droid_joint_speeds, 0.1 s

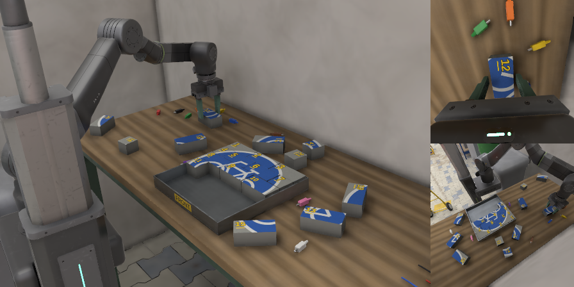R joints 62 67 37 0 76 -62, 338 -660 893, -1 0 -100, 0 -100 0, 60. Torso joints 456. Camera -1097 134 1555, 79 -44 -43, -52 -85 -7

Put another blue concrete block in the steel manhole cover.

[0.00, 0.00, 0.00, 0.00, 0.00, 0.00, 0.82, 0.000]
